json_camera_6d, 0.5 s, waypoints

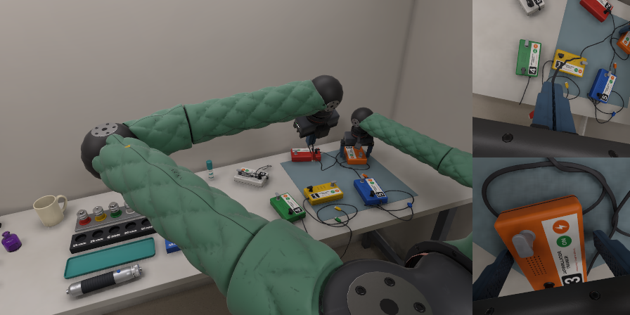R 528 -15 1464, 11 68 72, -99 1 14, 102. L 221 -51 975, 4 49 87, 93 -33 14, 1. Camera 845, -8 -84 -54
{"right": {"position": [0.528, -0.015, 1.464], "rotation": [-0.091, 0.731, -0.676, -0.990, 0.008, 0.142], "gripper": 0.102}, "left": {"position": [0.221, -0.051, 0.975], "rotation": [-0.357, -0.804, 0.475, 0.933, -0.329, 0.144], "gripper": 0.001}}

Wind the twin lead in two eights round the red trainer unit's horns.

{"right": {"position": [0.528, -0.012, 1.466], "rotation": [-0.091, 0.733, -0.675, -0.990, 0.007, 0.142], "gripper": 0.068}, "left": {"position": [0.221, -0.051, 0.975], "rotation": [-0.357, -0.804, 0.474, 0.933, -0.329, 0.144], "gripper": 0.000}}
